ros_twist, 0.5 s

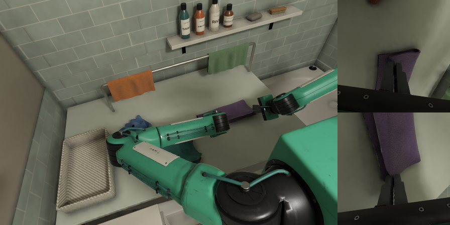R 541 -157 40, 62 6 -78, 78 -4 62, 4. L 545 107 44, 60 -5 -80, 80 4 60, 3. Base. Camera 4 368 820, 66 -10 -74, -29 -95 -13

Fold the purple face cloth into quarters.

right_twist: {linear: {x: 0.033, y: 0.002, z: 0.034}, angular: {x: -0.01, y: 0.13, z: 0.00}}
right_gripper: {position: 0.003}
left_twist: {linear: {x: 0.035, y: 0.003, z: 0.034}, angular: {x: 0.00, y: 0.14, z: 0.00}}
left_gripper: {position: 0.000}
cmd_vel: {linear: {x: 0.000, y: 0.000}, angular: {z: 0.000}}
